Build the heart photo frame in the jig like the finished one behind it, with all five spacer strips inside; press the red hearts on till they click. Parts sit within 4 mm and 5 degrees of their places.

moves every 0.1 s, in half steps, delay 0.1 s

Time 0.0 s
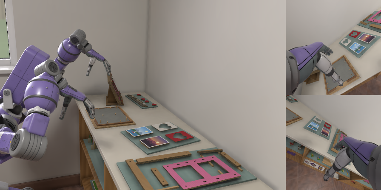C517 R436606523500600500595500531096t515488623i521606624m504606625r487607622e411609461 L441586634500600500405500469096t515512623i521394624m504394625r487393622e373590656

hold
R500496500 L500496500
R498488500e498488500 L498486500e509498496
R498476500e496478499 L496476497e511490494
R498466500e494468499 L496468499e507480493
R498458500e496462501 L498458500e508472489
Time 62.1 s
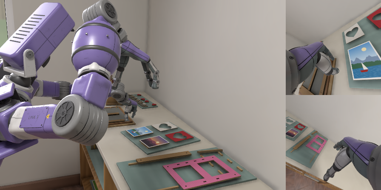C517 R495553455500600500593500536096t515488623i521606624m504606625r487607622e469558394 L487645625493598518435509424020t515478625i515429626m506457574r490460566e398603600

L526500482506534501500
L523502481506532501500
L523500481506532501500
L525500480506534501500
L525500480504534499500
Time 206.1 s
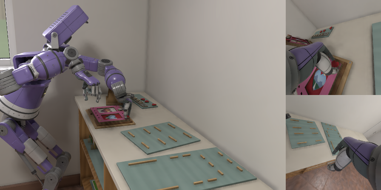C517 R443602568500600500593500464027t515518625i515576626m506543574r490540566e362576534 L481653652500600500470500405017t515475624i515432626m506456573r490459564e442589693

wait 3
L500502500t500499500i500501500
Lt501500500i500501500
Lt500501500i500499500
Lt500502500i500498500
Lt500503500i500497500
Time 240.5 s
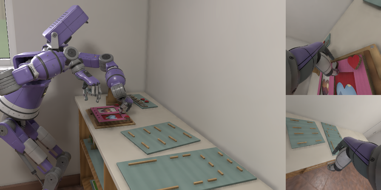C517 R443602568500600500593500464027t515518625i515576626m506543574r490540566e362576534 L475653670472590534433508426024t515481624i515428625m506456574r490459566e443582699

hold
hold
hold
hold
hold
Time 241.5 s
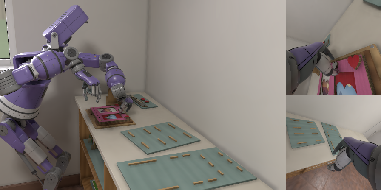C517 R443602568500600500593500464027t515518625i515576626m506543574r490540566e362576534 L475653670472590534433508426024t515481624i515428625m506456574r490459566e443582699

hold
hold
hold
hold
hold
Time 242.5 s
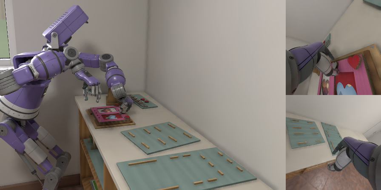C517 R443602568500600500593500464027t515518625i515576626m506543574r490540566e362576534 L475653670472590534433508426024t515481624i515428625m506456574r490459566e443582699

L499480502498502499500t500498500
L502462505495504497500m500500499r500500499
L511460529494506494500
L524470556492510493500i500499500m500500501r500501500
L534482578490512492500m500500501e496470589
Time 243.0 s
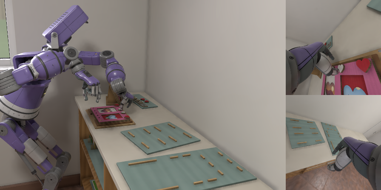C517 R443602568500600500593500464027t515518625i515576626m506543574r490540566e362576534 L477647675477592532430507429022t515479624i515428625m506456573r490459565e444578704

L539494590488514493500r500500501e489472599
L541500596488516493500e482478600
L542498598486516492500
L541500596486516492500
L541502596486516492500
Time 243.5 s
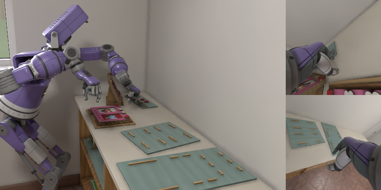C517 R443601568500600500593500464027t515518625i515576626m506543574r490540566e362576534 L488645699487596523421504438023t515479624i515427625m506456574r490460566e441571731

L540498593486516492500e456494588
Re503504499 L541498596486516492500e453496581
L543500597484516491500e452502574
L540502593485516494500
L539496587487514495500
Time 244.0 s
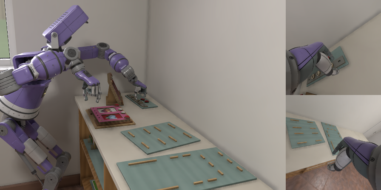C517 R443602568500600500593500464027t515518625i515576626m506543574r490540566e362576534 L500645725496599511413502451023t515479624i515427625m506456574r490460566e429571754

L535500581489512496500
L531500572491510495500
L526500560493508496500e484502516
L520500547495506497500
L516498536495504497500
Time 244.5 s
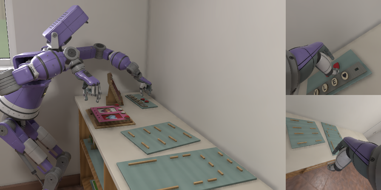C517 R443602568500600500593500464027t515518625i515576626m506543574r490540566e362576534 L509645744499600502408500460023t515479624i515427625m506456574r490460566e422574763

L510500519
L504502509
L502500501500502500500
L500500500
hold
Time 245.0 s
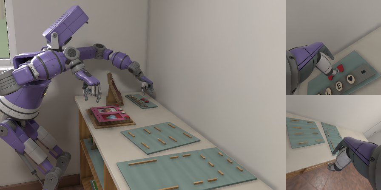C517 R443602568500600500593500464027t515518625i515576626m506543574r490540566e362577534 L511645748500600500408500462023t515479624i515427625m506456574r490460566e421575764

hold
hold
L500522500
L497542501
L497550501
L500546500
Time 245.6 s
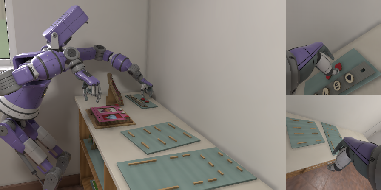C517 R443602568500600500593500464027t515518625i515576626m506543574r490540566e362577534 L511651748500600500408500462023t515479624i515427625m506456574r490460566e421577764

L500538500500498500500
L500528500
L500514500
L500504500
hold
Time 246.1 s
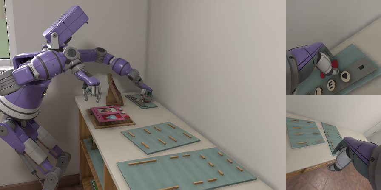C517 R443602568500600500593500464027t515518625i515576626m506543574r490540566e362577534 L511659748500600500408500461023t515479624i515427625m506456574r490460566e423581762

hold
Lt500495500i500504500
hold
Lt500495500
Lt500496500i500503500
Lt500496500i500503500
Lt500499499i499500500
Li500499500m500500499r500500499
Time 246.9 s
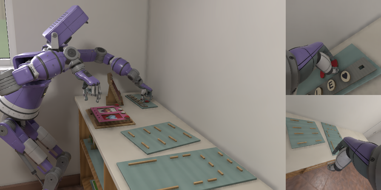C517 R443602568500600500593500464027t515518625i515576626m506543574r490540566e362577534 L511659748500600500408500461016t515475625i515431625m506456574r490460566e423581762

hold
Li500502500r500500498
Lt500499500i500501500m500500499
hold
L500490500
L500468500i500501500e495480504
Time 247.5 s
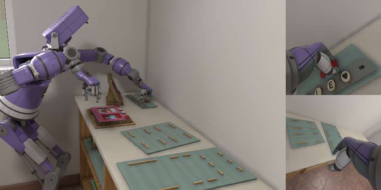C517 R443602568500600500593500464027t515518625i515576626m506543574r490540566e362577534 L511659748500600500408500461016t516474624i515430625m506456573r490460564e423581762

L497452489500508500500e491470509
L492446468500520500500
L485454448500530500500
L481468430500534500500
L478484419499536502500
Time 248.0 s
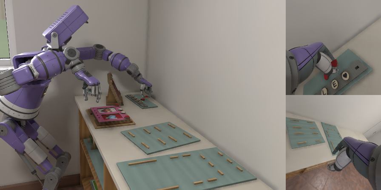C517 R443602568500600500593500464027t515518625i515576626m506543574r490540566e362576534 L509647742501600500404501473016t516474624i515430626m506456573r490460564e420575765

L478492419499538502500e501490498
L479498422500538500500e506490494
L479500427500536500500
L481500428500536500500
L481502428499536502500
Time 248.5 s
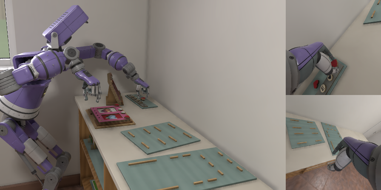C517 R443601568500600500593500464027t515518625i515576626m506543574r490540566e362576534 L503645721500600501400500508016t516474624i515430626m506456573r490460564e420573764

L481500430499536502500
L480500432498538499500e511494488
L479502434498538499500
L478500436500536500500
L476500436500536500500
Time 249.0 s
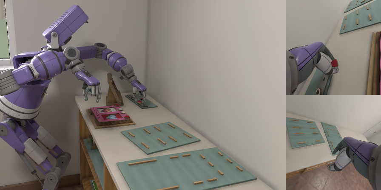C517 R443602568500600500593500464027t515518625i515576626m506543574r490540566e362576534 L497645702501600500409501542016t516474624i515430626m506456573r490460564e424573761

L473500437500536500500
L470500438499536502500
L467500443499536502500e514498483
L465500444500536500500e514498483
L462500445500536500500e514504483
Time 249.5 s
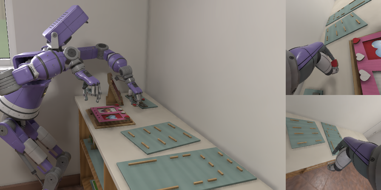C517 R443602568500600500593500464027t515518625i515576626m506543574r490540566e362576534 L490645685500600500429500571016t516474624i515430626m506456573r490460564e428573756

L459500446500536500500e509502487
L456498446498536499500
L455502450499536502500
L454502452499536502500
L450500450500538500500
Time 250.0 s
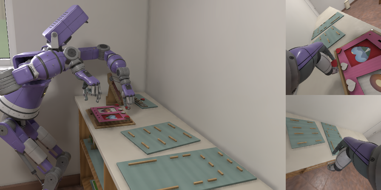C517 R443602568500600500593500464027t515518625i515576626m506543574r490540566e362576534 L478645670501600500457500590016t516474624i515430626m506456573r490460564e431574752

L447500450500536500500
L446500449500536500500
L448500449500536500500e518506471
L448500449499536502500e519504465
L443500446499538502500
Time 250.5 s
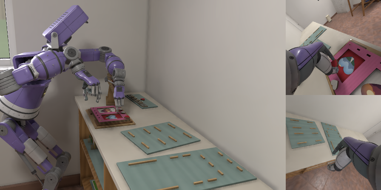C517 R443602568500600500593500464027t515518625i515576626m506543574r490540566e362577534 L464645656501600500490500600016t516474624i515430626m506456573r490460564e435577746

L446498445500536500500
L447502448500532500500
L451502452500528500500
L456510460499524502500
L470518472499520502500
